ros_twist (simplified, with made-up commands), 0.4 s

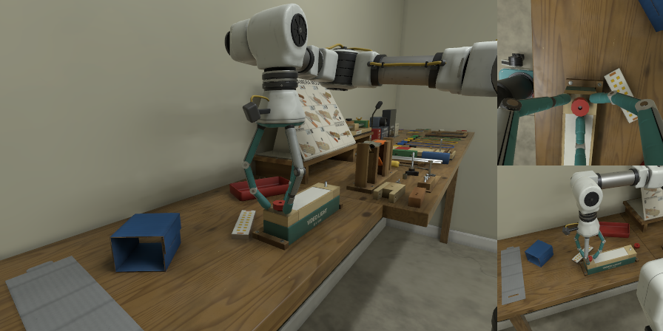R 376 140 73, 0 0 -100, 91 -43 0, 34, tips 0 -23 199, 21 12 199, -20 12 199. Camera 90 526 256, 67 -71 -22, -73 -68 -3

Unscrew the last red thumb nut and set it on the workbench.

twist: {linear: {x: 0.001, y: -0.001, z: 0.001}, angular: {x: 0.00, y: 0.01, z: -2.23}}
gripper: {position: 0.035}
thumb: {thumb_x: 0.000, thumb_y: -0.004, thumb_z: 0.001}
index: {index_x: 0.000, index_y: 0.000, index_z: 0.000}
middle: {middle_x: 0.000, middle_y: 0.000, middle_z: 0.000}
